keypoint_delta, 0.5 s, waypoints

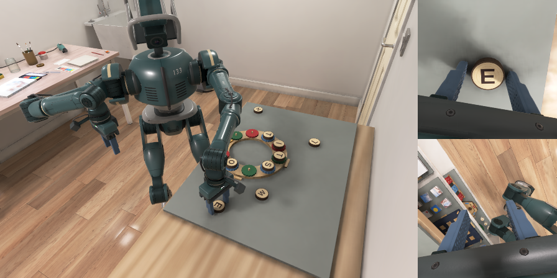R -398 604 755, 0 100 0, -71 0 71, 54. L -17 731 571, 1 100 0, -74 1 -67, 58. Base. Camera 760, -4 62 79, 100 7 0

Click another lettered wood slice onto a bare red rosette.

R499500500502500499502501500 L500500500516499514484499486 B500500500
